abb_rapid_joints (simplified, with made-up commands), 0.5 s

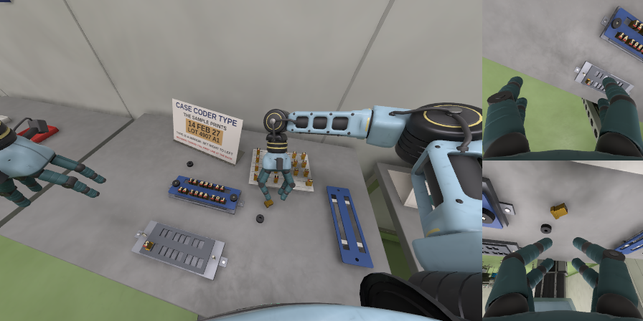R joints 100 41 -112 95 -54 92 -32, 375 -161 94, -56 9 -82, -17 -99 0, 29, tips 18 -22 131, 19 23 131, -19 22 131, -19 -22 131. L joints 123 80 -101 117 -75 106 -51, 382 341 235, 0 0 -100, 0 -100 0, 112, tips 19 66 131, 19 -66 131, -19 -66 131, -19 66 131. Torso joints 701. Base. Camera 132 -12 540, 66 -11 -74, -17 -99 0
T_ROB_R: MoveAbsJ [99.6,41.0,-111.7,95.2,-53.9,92.0,-32.2], v10, fine, tool0;
T_ROB_R: g_MoveTo 29.0;
T_ROB_R: Set_thumb [18.4,-22.4,130.9];
T_ROB_R: Set_index [18.6,22.7,130.9];
T_ROB_R: Set_middle [-18.6,22.4,131.3];
T_ROB_R: Set_ring [-18.6,-22.4,131.2];
T_ROB_L: MoveAbsJ [123.2,79.9,-101.5,117.2,-74.9,106.1,-51.1], v10, fine, tool0;
T_ROB_L: g_MoveTo 111.7;
T_ROB_L: Set_thumb [18.6,66.1,131.0];
T_ROB_L: Set_index [18.6,-66.1,131.0];
T_ROB_L: Set_middle [-18.6,-66.1,131.0];
T_ROB_L: Set_ring [-18.6,66.1,131.0];
Set_torso [700.7];
Set_base [0.0,0.0,0.0];

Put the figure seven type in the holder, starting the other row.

T_ROB_R: MoveAbsJ [99.2,58.8,-112.1,106.1,-50.3,72.2,-2.3], v150, fine, tool0;
T_ROB_R: g_MoveTo 28.6;
T_ROB_R: Set_thumb [18.4,-22.1,130.9];
T_ROB_R: Set_index [18.6,22.8,130.8];
T_ROB_R: Set_middle [-18.6,23.0,131.3];
T_ROB_R: Set_ring [-18.6,-23.0,131.2];
